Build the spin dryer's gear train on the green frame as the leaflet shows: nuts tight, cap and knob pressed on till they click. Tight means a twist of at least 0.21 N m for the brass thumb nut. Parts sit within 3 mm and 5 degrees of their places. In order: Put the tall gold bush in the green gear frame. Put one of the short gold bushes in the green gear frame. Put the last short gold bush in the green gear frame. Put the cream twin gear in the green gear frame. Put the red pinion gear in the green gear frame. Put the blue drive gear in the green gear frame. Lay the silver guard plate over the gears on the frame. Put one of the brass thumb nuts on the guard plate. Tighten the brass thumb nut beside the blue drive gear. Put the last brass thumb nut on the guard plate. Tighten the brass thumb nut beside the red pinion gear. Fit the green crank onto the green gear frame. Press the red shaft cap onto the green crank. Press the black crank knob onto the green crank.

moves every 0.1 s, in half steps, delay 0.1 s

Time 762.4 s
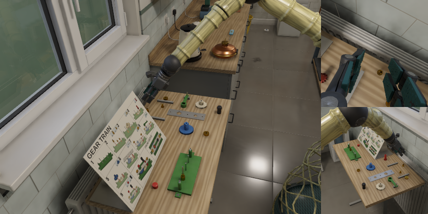C537 R468698548441581506511500599046e596582574

R479560537e479548507
R490546519e483532498
R497524507e490514494
Re497502495
hold
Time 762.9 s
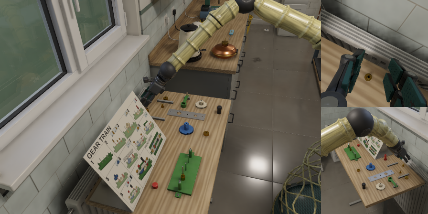C537 R465708554441580506511501599046e592590575

hold
R500518498502500500478
R500536498e487518488
R500542498e488522492
R500536500e488520490
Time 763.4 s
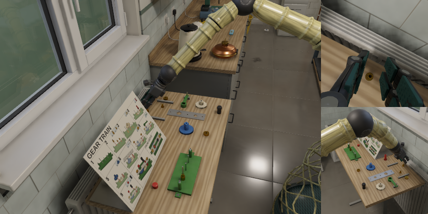C537 R465714553441580507511500599024e590594574

R502528500e489514488
R502518498e492510492
R500508498e497504497
Re500502500
hold
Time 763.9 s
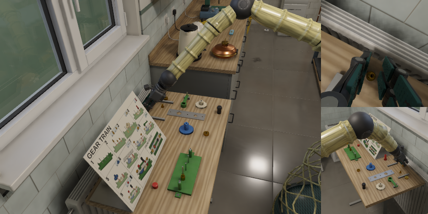C537 R465719553441580507511500599024e588596572

R502498498500500500476
hold
hold
hold
hold
R500500500
